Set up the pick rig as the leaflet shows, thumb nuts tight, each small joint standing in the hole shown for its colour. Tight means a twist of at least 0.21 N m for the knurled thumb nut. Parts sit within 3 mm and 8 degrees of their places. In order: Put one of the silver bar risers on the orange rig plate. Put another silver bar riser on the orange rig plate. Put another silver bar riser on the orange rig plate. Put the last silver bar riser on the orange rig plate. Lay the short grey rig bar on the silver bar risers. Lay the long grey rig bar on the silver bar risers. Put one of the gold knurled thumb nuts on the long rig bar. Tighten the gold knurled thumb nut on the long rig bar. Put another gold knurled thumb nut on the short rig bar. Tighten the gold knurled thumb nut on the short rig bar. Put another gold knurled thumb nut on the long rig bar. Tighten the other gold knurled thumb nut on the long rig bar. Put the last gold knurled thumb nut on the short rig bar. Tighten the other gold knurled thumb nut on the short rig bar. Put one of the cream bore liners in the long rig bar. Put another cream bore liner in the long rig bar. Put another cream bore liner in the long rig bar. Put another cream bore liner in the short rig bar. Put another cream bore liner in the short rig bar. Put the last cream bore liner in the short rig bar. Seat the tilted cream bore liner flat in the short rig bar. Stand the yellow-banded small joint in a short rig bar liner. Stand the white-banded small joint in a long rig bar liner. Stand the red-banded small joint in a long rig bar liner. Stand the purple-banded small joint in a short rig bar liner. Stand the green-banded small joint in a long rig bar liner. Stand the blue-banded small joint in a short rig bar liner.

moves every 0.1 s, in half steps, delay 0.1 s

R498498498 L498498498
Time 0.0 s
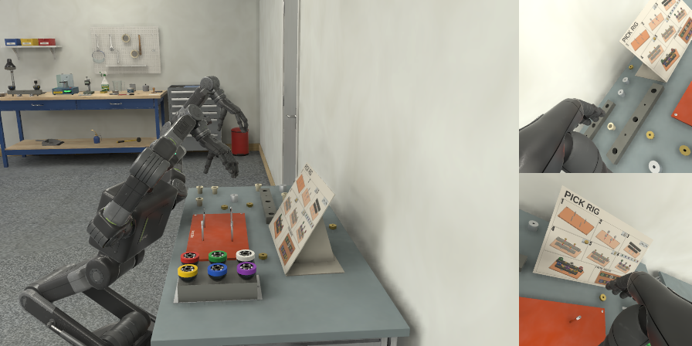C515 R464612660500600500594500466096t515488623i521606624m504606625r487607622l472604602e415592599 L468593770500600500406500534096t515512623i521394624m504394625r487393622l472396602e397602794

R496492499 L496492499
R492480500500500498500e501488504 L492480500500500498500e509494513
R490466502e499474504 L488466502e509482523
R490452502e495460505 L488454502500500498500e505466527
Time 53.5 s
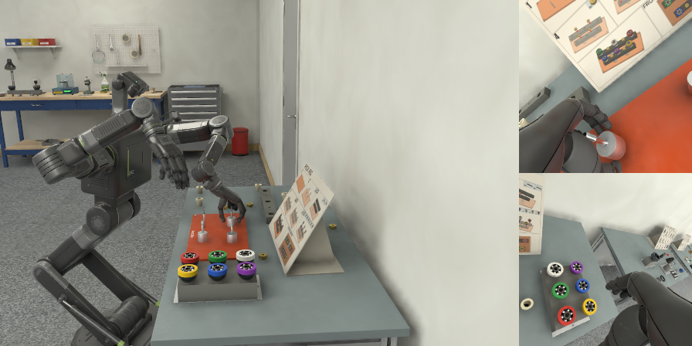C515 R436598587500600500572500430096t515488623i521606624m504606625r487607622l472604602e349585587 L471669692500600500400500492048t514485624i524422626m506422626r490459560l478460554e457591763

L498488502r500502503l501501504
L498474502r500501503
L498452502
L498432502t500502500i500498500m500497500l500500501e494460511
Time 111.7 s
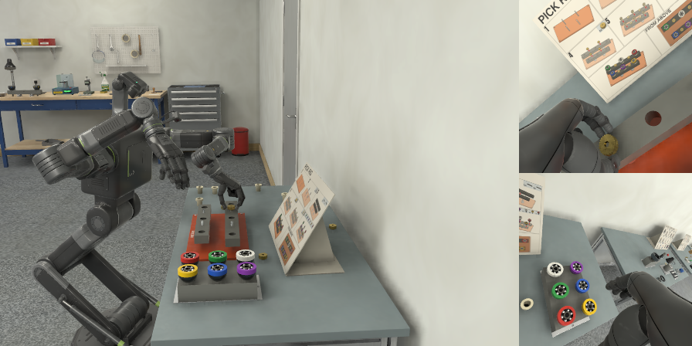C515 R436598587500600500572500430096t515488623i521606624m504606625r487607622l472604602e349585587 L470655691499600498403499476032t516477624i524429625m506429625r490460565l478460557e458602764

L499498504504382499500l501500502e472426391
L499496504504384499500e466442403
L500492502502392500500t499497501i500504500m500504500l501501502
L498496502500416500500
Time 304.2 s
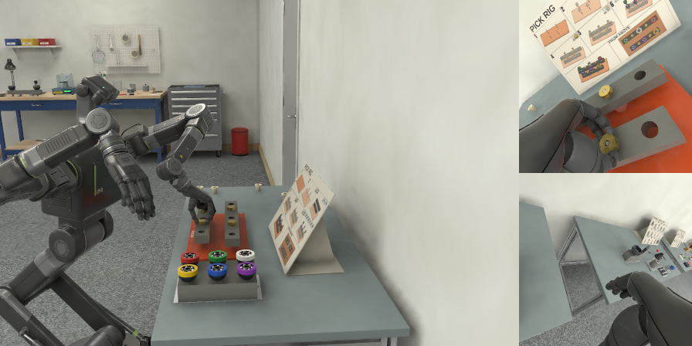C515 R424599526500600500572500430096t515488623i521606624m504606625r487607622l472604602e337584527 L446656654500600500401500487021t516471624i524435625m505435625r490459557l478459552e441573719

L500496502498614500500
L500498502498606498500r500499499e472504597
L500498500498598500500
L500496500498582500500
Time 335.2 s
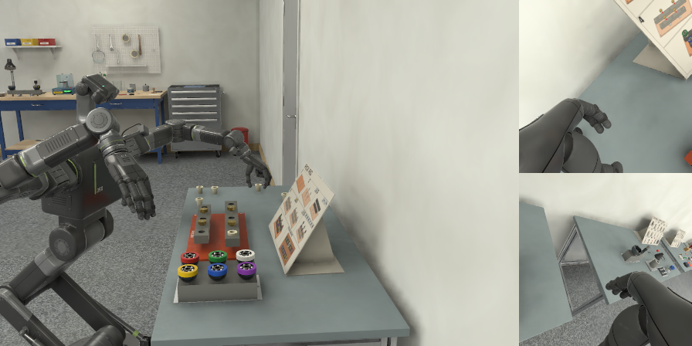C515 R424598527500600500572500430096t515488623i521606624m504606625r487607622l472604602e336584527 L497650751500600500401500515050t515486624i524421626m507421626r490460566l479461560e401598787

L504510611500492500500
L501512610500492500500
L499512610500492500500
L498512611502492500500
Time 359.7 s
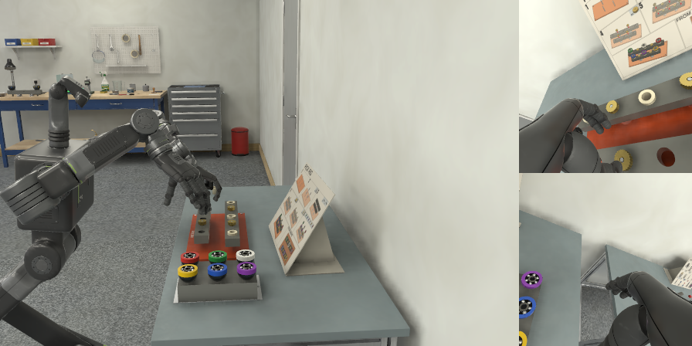C515 R454599532500600500591500459096t515488623i521606624m504606625r487607622l472604602e371583502 L448646689500600500408500460049t515485624i523421625m506421625r490460566l478461560e385583748

L498504590500516500500
L496506605500518500500e414520562
L494506613500520500500
L492506614500520498500
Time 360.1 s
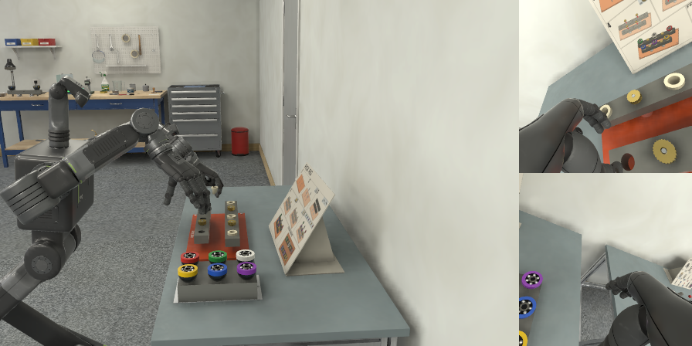C515 R454598532500600500591500459096t515488623i521606624m504606625r487607622l472604602e371583502 L448648710500600500404500472050t515485624i523421625m506421625r490460566l478461560e369588760

L490508612500520498500
L490508612500520500500
L488508613500520500500
L484508613500520500500
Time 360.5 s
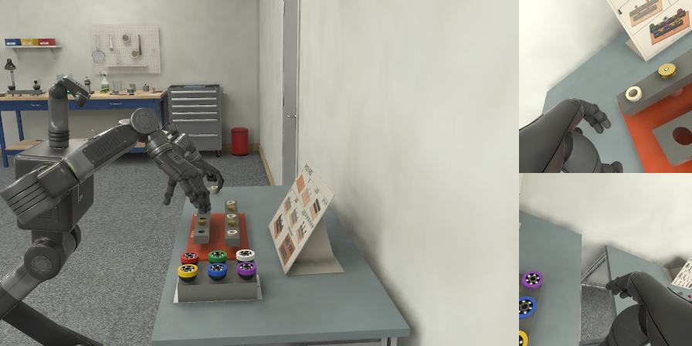C515 R453598532500600500591500459096t515488623i521606624m504606625r487607622l472604602e371583502 L446650733500600499401500486050t515485624i523421625m506421625r490460566l478461560e352595767

L479508612502520500500
L479508610502522500500
L477510609500522500500
L475510611500522500500
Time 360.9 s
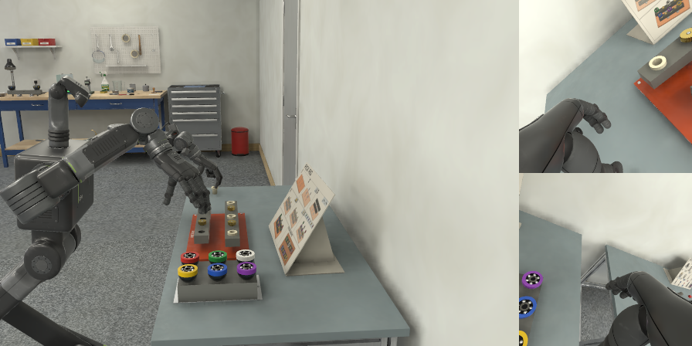C515 R453598532500600500591500459096t515488623i521606624m504606625r487607622l472604602e371583502 L442652753500600500400500499050t515485624i523421625m506421625r490460566l478461560e342599769

L470510608502520500500
L470508608502520498500
L466510607502520500500
L464510607500522500500
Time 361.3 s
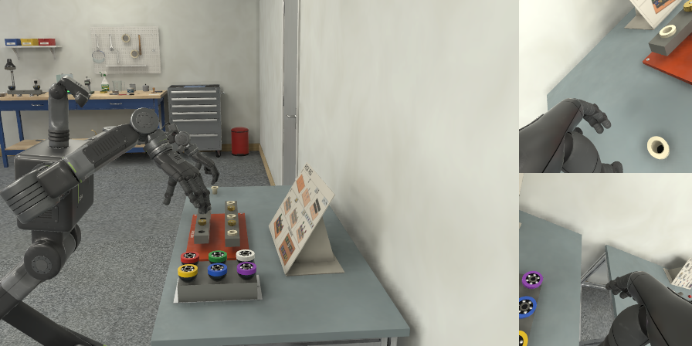C515 R453598532500600500591500459096t515488623i521606624m504606625r487607622l472604602e371583502 L436654776500600499401500513050t515485624i523421625m506421625r490460566l478461560e336601769

L461512604500522500500
L463512599502520500500e527494501
L466508586502518500500e533490500
L471506571502514500500e536490499
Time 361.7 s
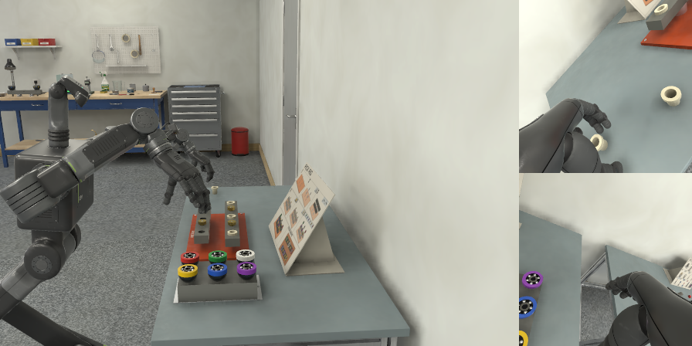C515 R453598533500600500591500459096t515488623i521606624m504606625r487607622l472604602e371583502 L428657799500600499404500529050t515485624i523421625m506421625r490460566l478461560e341600769

L479504549502510500500
L487500529502506500500
L494500513500504502500
hold
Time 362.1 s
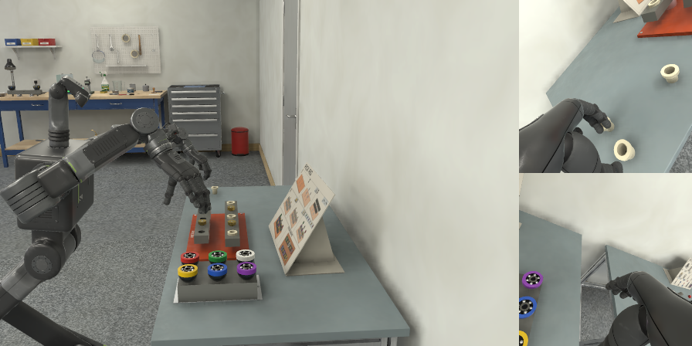C515 R453598533500600500591500459096t515488623i521606624m504606625r487607622l472604602e371583502 L425658807500600500406500534050t515485624i523421625m506421625r490460566l478461560e346600768

L500498498
hold
hold
L500502498
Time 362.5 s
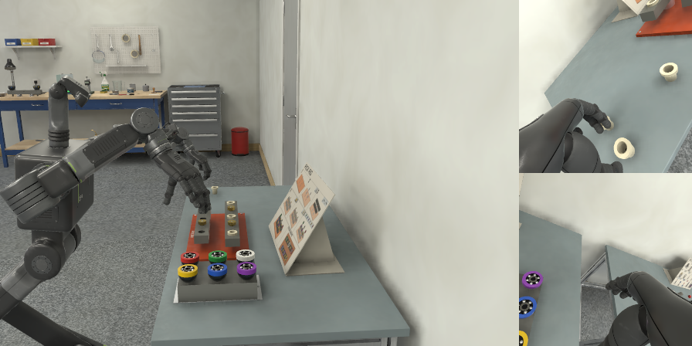C515 R453598533500600500591500459096t515488623i521606624m504606625r487607622l472604602e371583502 L425658807500600500406500534050t515485624i523421625m506421625r490460566l478461560e346600768

L499510496
L501524496502500500500
L501534496
L499538496
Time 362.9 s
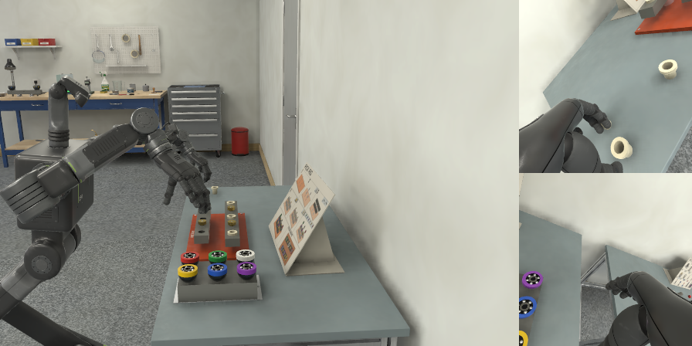C515 R453598532500600500591500459096t515488623i521606624m504606625r487607622l472604602e371583502 L425662807500600500406500534050t515485624i523421625m506421625r490460566l478461560e346600768

L500538498t500496500i500502500m500503500
L500528498t500491500i500508500m500508500
L500516498t500487500i500512500m500512500
L500506498t500488500i500511500m500512500
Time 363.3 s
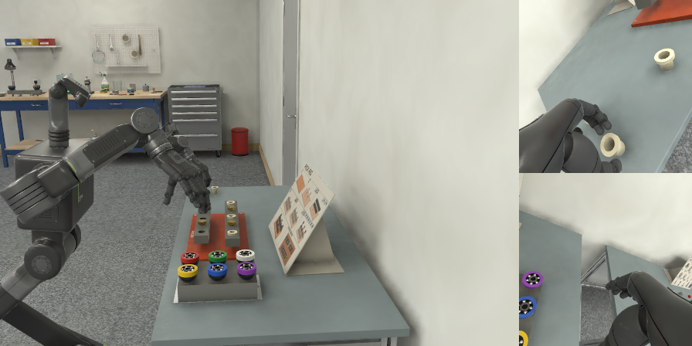C515 R453598533500600500591500459096t515488623i521606624m504606625r487607622l472604602e371583502 L425669806500600500406500534035t515478624i523428625m506428625r490460566l478461560e348603768

Lt500493500i500508500
Lt500497499i500500499m500501499
Lt501490497i499502499m500503498r500500497l501499498
Lt502483495i499504499m500506497
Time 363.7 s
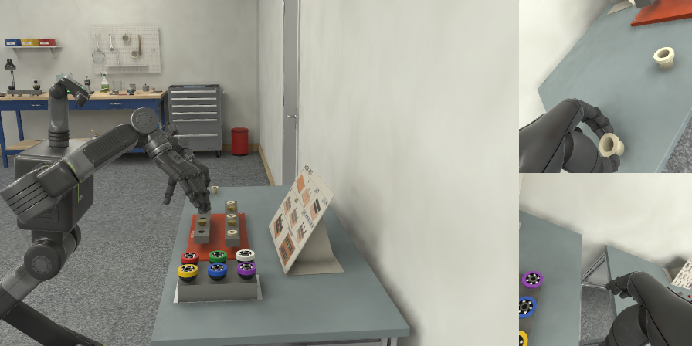C515 R453598532500600500591500459096t515488623i521606624m504606625r487607622l472604602e371583502 L425670806500600500406500534028t515475624i524432625m506431625r490460565l479461559e348603768

Lt501485496i499506499m500507497r500500497l501499497
Lt501484496i499509498m500510497r500500497
Ll500500498
L500496498r500500497l500500498
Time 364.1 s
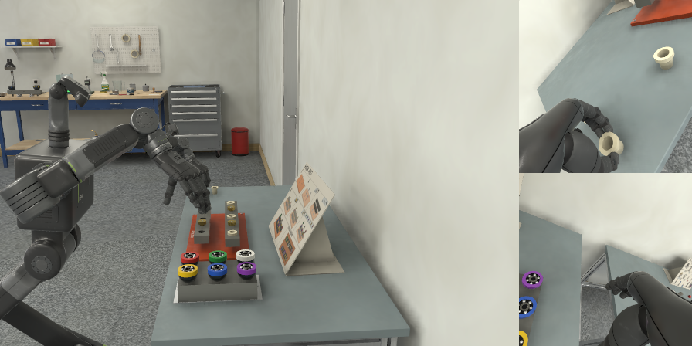C515 R453598532500600500591500459096t515488623i521606624m504606625r487607622l472604602e371583502 L425670806500600500406500534026t516473624i524432625m506432625r490460562l479460556e348603768

L501496496r500500497l500500498
hold
Lr500499497l500499498
hold
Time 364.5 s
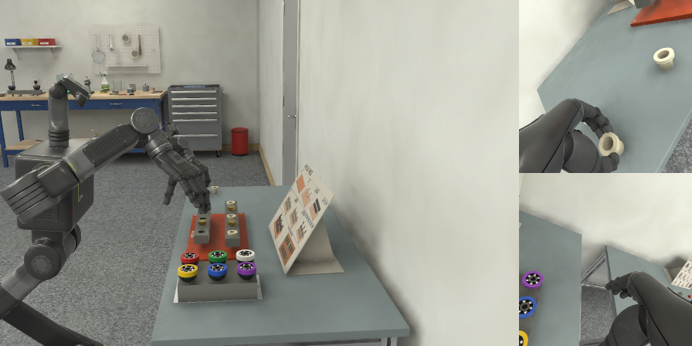C515 R453598533500600500591500459096t515488623i521606624m504606625r487607622l472604602e371583502 L425670806500600500406500534026t516473624i524432625m506432625r490460559l479460554e348603768

hold
L498488498r500499499l500499498
L498474498500500498500
L499452496
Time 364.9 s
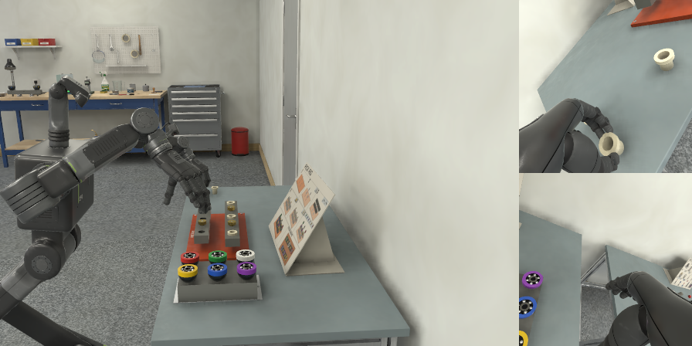C515 R453598533500600500591500459096t515488623i521606624m504606625r487607622l472604602e371583502 L425667806500600500406500534026t516473624i524432625m506432625r490458557l478458551e347602768

L500434492r499499499
L504414479
L506406460
L511414435
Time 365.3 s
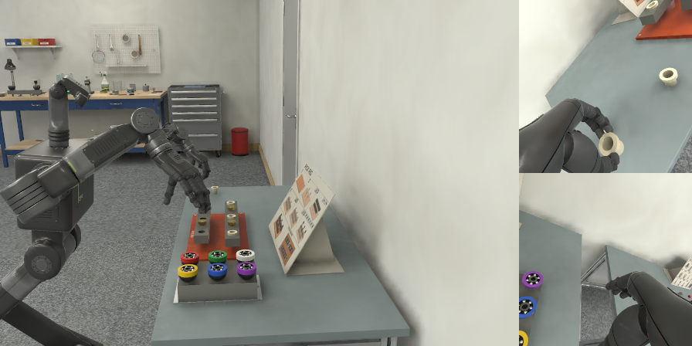C515 R453598533500600500591500459096t515488623i521606624m504606625r487607622l472604602e371583502 L426654803501600500406501534026t516473624i524432625m506432625r490458556l478458551e343600769

L514432416
L517458401
L519478392
L521492388
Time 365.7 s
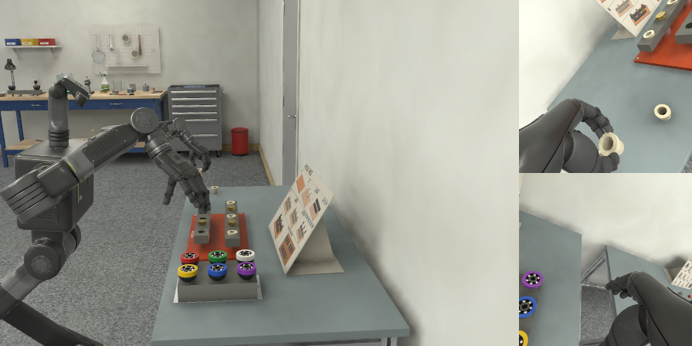C515 R453598532500600500591500459096t515488623i521606624m504606625r487607622l472604602e371583502 L429642786501600501406500534026t516473624i524432625m506432625r490457556l478458551e336600769

L518498386
L518498386
L516498387
L516498387498496500500
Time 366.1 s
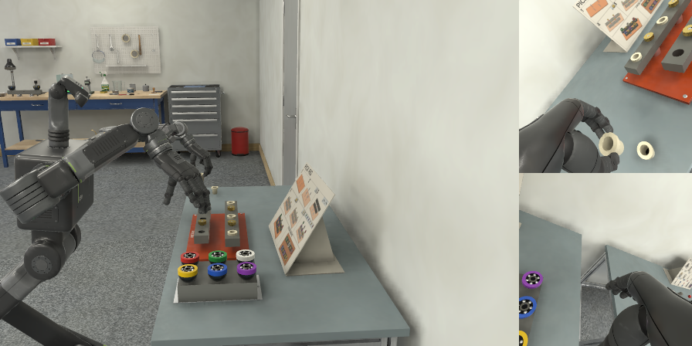C515 R453598532500600500591500459096t515488623i521606624m504606625r487607622l472604602e371583502 L433642760501600501406500534026t516473624i524432625m506432625r490457556l478458551e334601769

L516498387500494500500
Re500500502 L516498387500490500500e528482498
L514498387498488500500e536478497
L514496387498488498500e545474491
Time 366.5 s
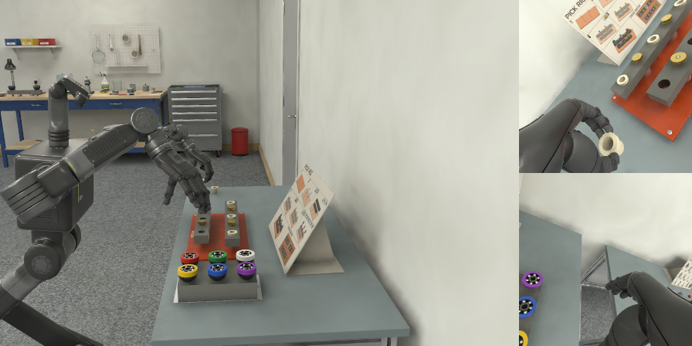C515 R453598532500600500591500459096t515488623i521606624m504606625r487607622l472604602e371583502 L437642736500600501404500528026t516473624i524432625m506432625r490457556l478458551e340598769

L512500387500488500500e555472489
L514498387500486500500e568464484
L514498387498486500500
L514498385498486498500
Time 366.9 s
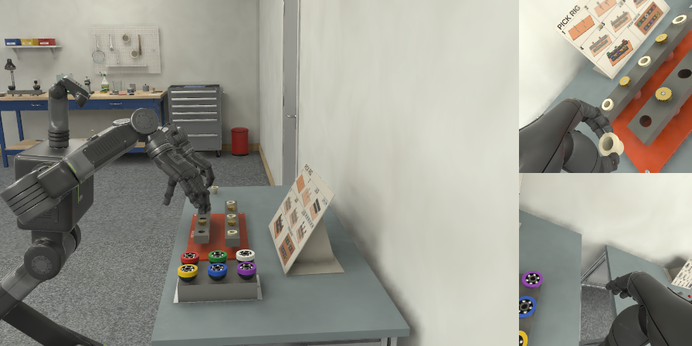C515 R453598532500600500591500459096t515488623i521606624m504606625r487607622l472604602e371583502 L440642713500600501402500519026t516473624i524432625m506432625r490457556l478458551e354591766

L513498389500486498500
L512498387500486500500e597464452
L513498389498488500500e598462440
L513498389498488500500e596462430
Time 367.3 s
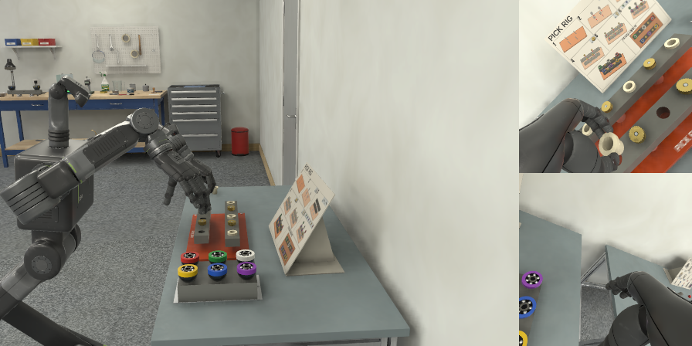C515 R453598532500600500591500459096t515488623i521606624m504606625r487607622l472604602e371583502 L443642689500600501400500510026t516473624i524432625m506432625r490457556l478458551e373584757

L512500396500488498500
L510518415500488500500
L506528440498490500500
L502532469498494500500t500484495
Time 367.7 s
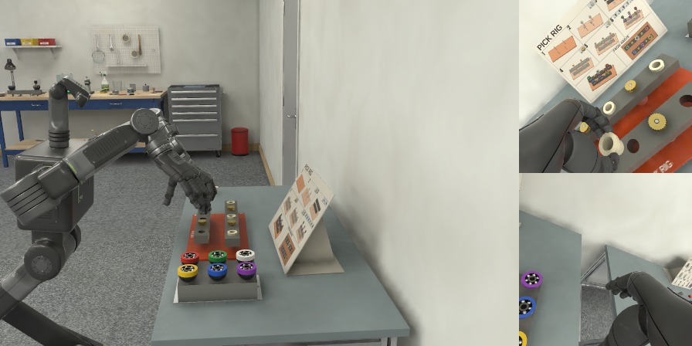C515 R454599532500600500591500459096t515488623i521606624m504606625r487607622l472604602e371584502 L445644672500600501400500502026t516473624i524432625m506432625r490457556l478458551e387580746

L498524490500496498500
L498512500
hold
hold
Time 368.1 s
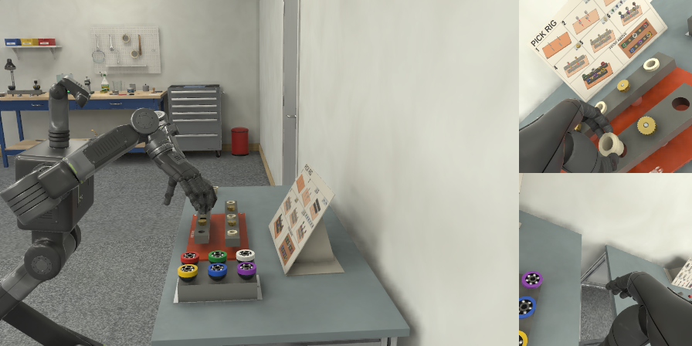C515 R453598532500600500591500459096t515488623i521606624m504606625r487607622l472604602e371584502 L446649669501600500400501500026t515473624i524432625m506432625r490457556l478458551e392582742

hold
hold
L496498503
L497498505
L497498507
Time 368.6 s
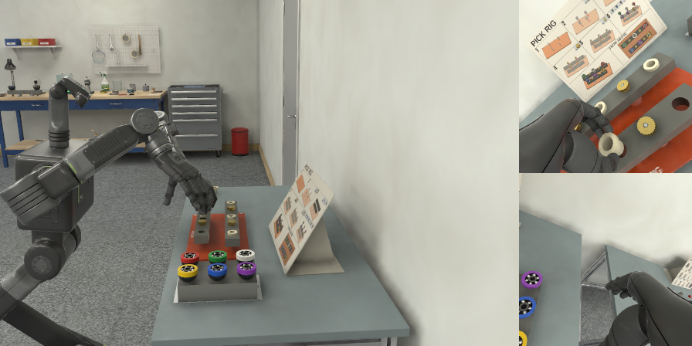C515 R454599532500600500591500459096t515488623i521606624m504606625r487607622l472604602e371584502 L446649669501600500400501500026t515473624i524433625m506432625r490457556l478458551e392582742

L497498505
hold
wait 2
L496502501500500502500
L496508499
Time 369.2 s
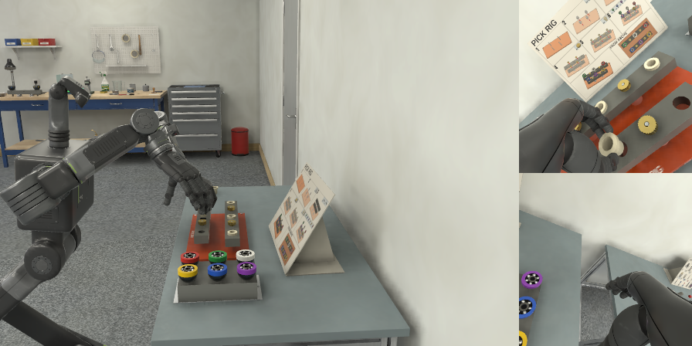C515 R454599532500600500591500459096t515488623i521606624m504606625r487607622l472604602e371584502 L445649670500600500400500500026t515473624i524433625m506432625r490457556l478458551e391583742

L496510499
L498508500498500500500
L498508502t502484496
L498508502
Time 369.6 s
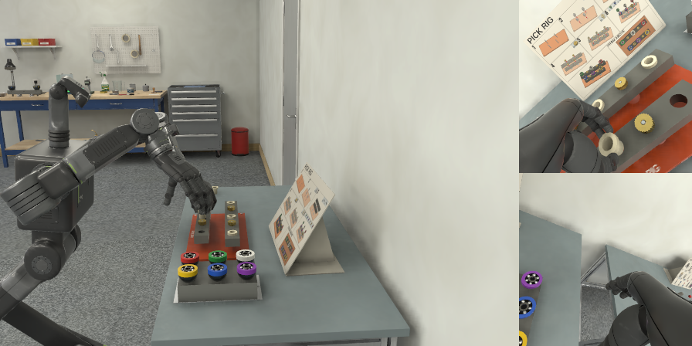C515 R454599532500600500591500459096t515488623i521606624m504606625r487607622l472604602e371584502 L445651669500600500400500500026t515473624i524433625m506432625r490457556l478458551e392583742

L498508502e503500495
L496512503e502498498
L498498500e502502498
hold
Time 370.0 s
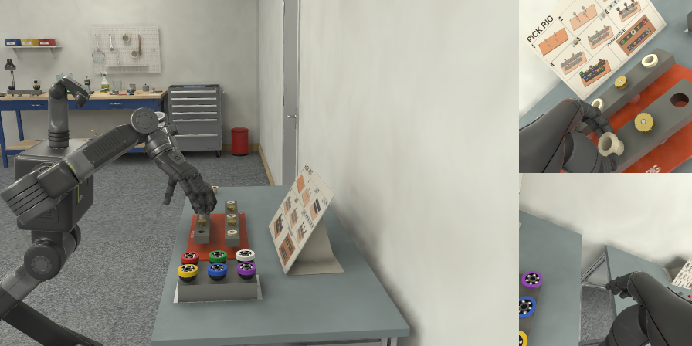C515 R453599532500600500591500459096t515488623i521606624m504606625r487607622l472604602e371583502 L445652669500600500400500500026t515473624i524433625m506432625r490457556l478458551e392584742

hold
hold
hold
hold
L496494503
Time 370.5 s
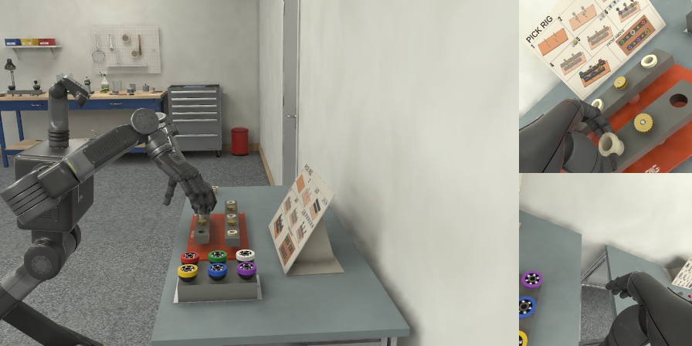C515 R454599532500600500591500459096t515488623i521606624m504606625r487607622l472604602e371583502 L445652669500600500400500500026t515474624i524433625m506432625r490457556l478458551e392584742

L496492503
L498488502
L498488502
hold
